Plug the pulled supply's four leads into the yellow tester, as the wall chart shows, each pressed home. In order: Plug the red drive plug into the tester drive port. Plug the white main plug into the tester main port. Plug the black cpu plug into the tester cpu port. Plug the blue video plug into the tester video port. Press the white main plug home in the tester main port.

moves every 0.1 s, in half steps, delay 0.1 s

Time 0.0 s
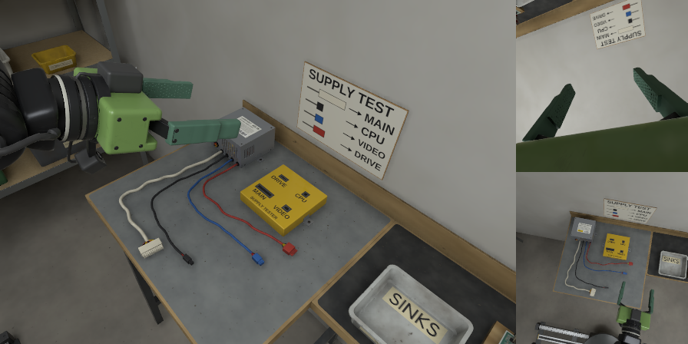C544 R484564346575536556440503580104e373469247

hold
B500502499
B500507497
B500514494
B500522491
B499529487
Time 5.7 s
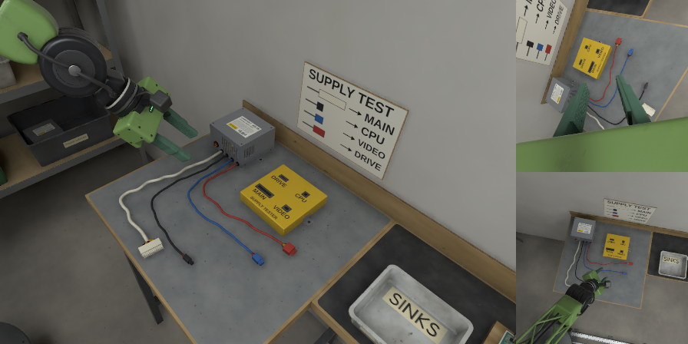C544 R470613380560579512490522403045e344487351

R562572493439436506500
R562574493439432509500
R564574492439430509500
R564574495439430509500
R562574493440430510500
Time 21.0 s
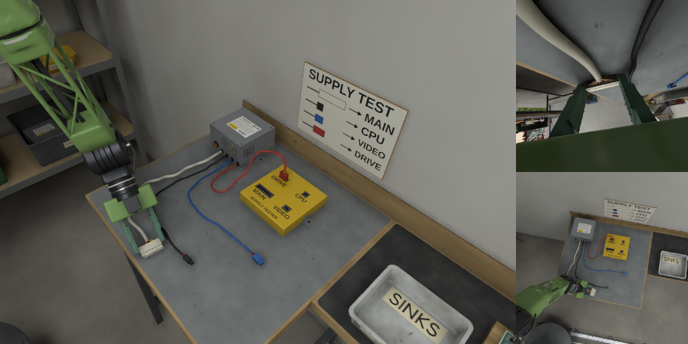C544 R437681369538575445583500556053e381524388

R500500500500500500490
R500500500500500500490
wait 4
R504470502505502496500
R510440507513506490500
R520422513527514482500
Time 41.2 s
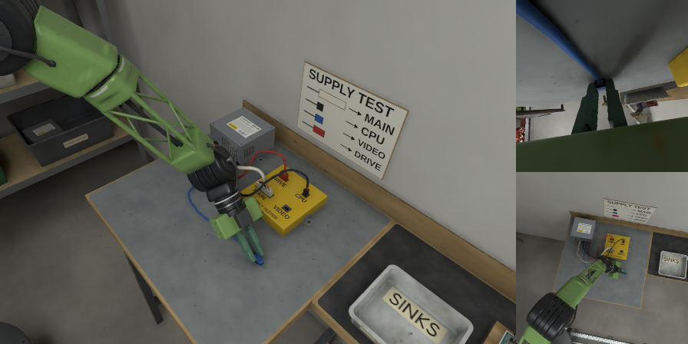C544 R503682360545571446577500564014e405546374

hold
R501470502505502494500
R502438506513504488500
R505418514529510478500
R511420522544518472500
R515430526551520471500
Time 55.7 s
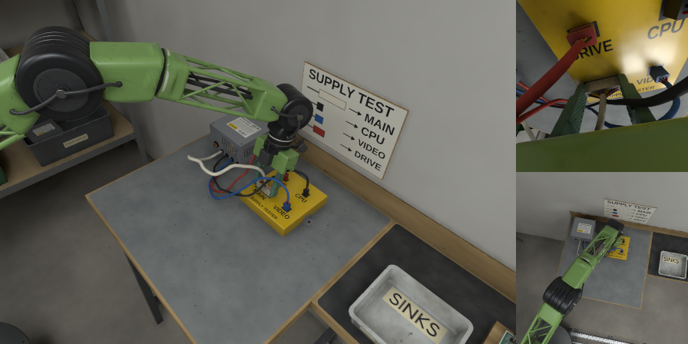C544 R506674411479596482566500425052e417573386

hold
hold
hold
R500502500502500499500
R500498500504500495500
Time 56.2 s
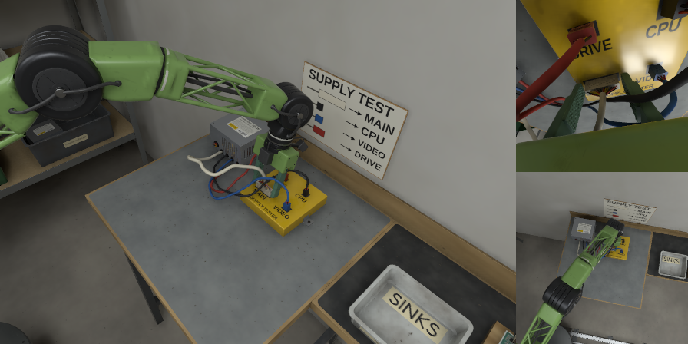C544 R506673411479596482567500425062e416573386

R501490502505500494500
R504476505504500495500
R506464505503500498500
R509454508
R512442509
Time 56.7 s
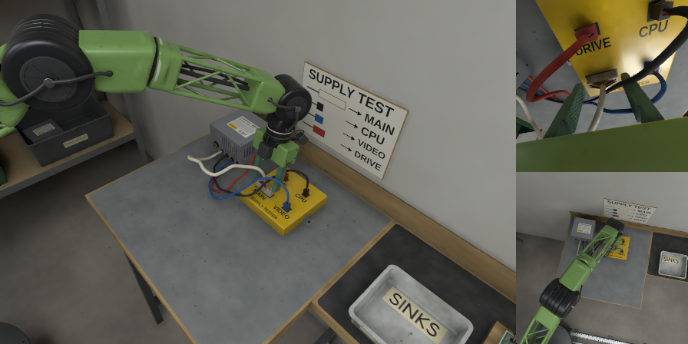C544 R507667412483597485567500425062e414568385

R513432510
R512432509
R510434510
R509444506509498498500
R506458495524494495500
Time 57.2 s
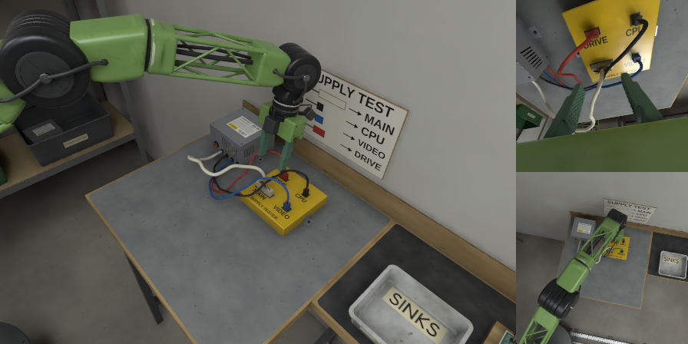C544 R510650415483598486567501426062e414566385

R504466475539494488500
R501474459549496485500
R498478444551500481500
R498484434548506477500
R496486428542512473500
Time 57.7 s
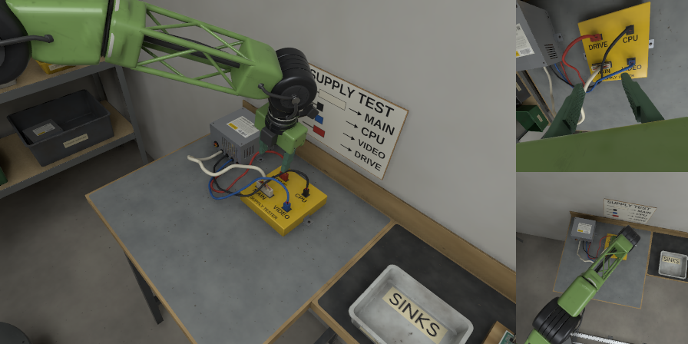C544 R510642405496597523570519432062e407546368

R495488421535518471500
R497494417527524467507
R496498412518530464500
R496502415508532464500
R496506425497532467500
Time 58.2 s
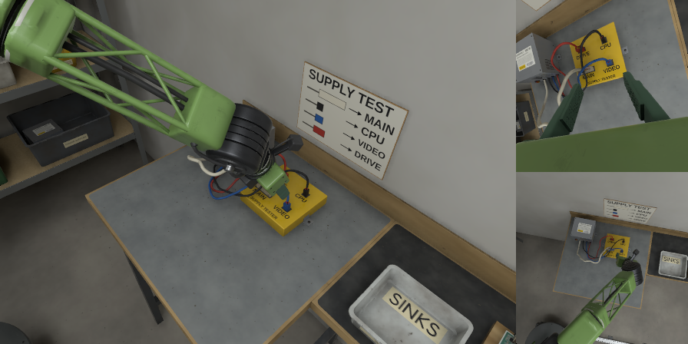C544 R510640383532584544561517423069e395525347

R495510441492528473500
R497510462491522482500
R498508481492514489500
R499506496494508495500
R500504500496504498500
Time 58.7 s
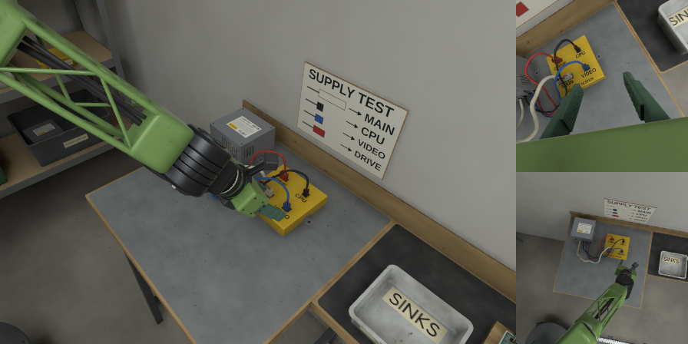C544 R509642372555578531547502412069e387517344

R500502500
hold
hold
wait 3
R500504500
hold
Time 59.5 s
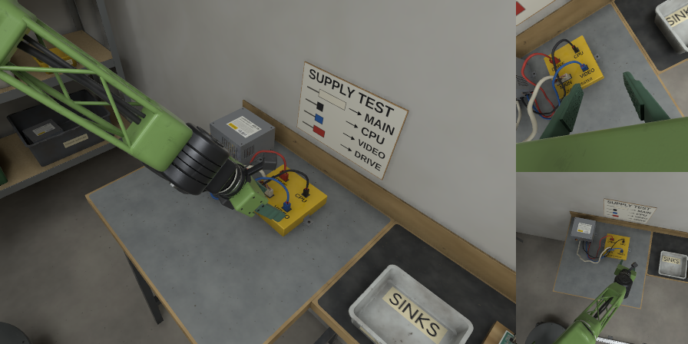C544 R509642372555578529546501411069e387517344

hold
hold
hold
hold
hold
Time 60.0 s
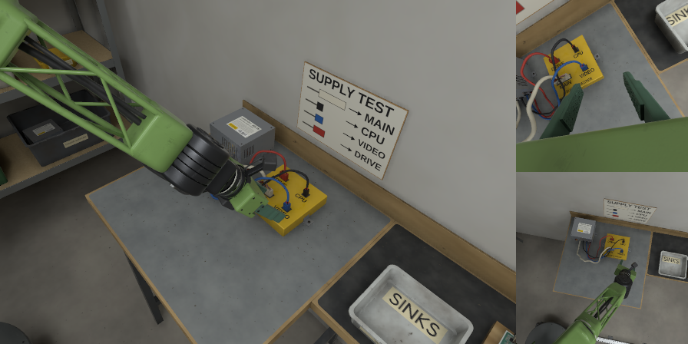C544 R509643372555578529546501411069e387517344

hold
hold
hold
hold
hold
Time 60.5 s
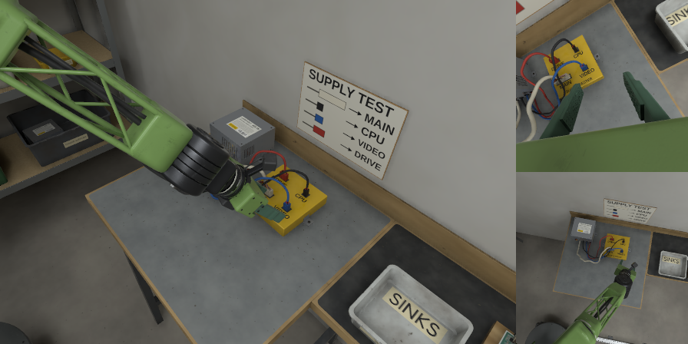C544 R509643372555578529546501411069e387517344

done
